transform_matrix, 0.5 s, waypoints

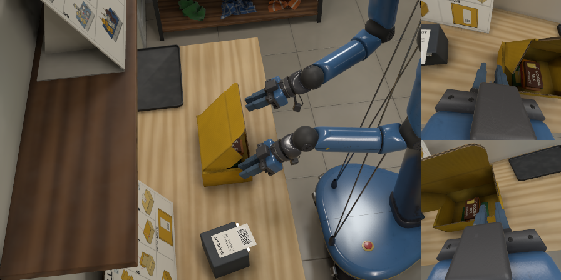R 518 -63 140, 91 -2 -41, -4 -100 -4, 22. L 571 187 117, 82 -2 -57, -3 -100 0, 22. Base. Camera 660 1222 1580, 0 -62 -78, -99 10 -8
right matrix: 0.414 -0.036 0.910 0.518 -0.047 -0.999 -0.018 -0.063 0.909 -0.035 -0.415 0.140; gripper: 0.022
left matrix: 0.566 -0.027 0.824 0.571 -0.017 -1.000 -0.021 0.187 0.824 -0.003 -0.566 0.117; gripper: 0.022
base: 0.000 0.000 0.000

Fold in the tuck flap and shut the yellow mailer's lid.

right matrix: 0.697 -0.013 0.717 0.490 -0.010 -1.000 -0.008 -0.030 0.717 -0.002 -0.697 0.205
left matrix: 0.631 -0.536 0.562 0.643 -0.504 -0.833 -0.228 0.220 0.590 -0.139 -0.795 0.128
